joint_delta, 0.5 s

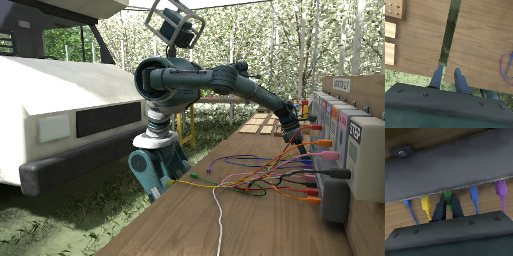R joints 90 18 -114 72 73 -53 66, 628 -101 63, 44 0 -90, -2 -100 -1, 14. L joints 60 94 -47 130 93 -89 36, 338 373 231, 20 0 -98, -1 -100 0, 28. Torso joints 395. Base. Camera 548 -1181 368, -33 93 -18, 94 33 -2

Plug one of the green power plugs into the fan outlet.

R499498502494506497493514 B500500500
